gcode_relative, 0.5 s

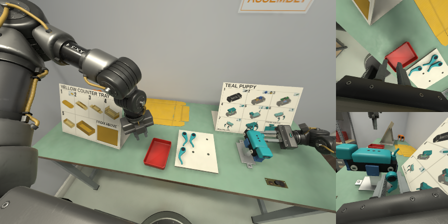R 593 -372 97, 0 97 -25, 95 8 32, 28. L 402 200 182, 6 2 -100, 63 -78 2, 25. Base. Camera 131 18 607, 71 17 -68, 23 -97 0

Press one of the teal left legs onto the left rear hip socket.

T1 G91 G1 X-0.7 Y3.1 Z0.2 A-1.8 B-0.9 C-0.5 S18.8
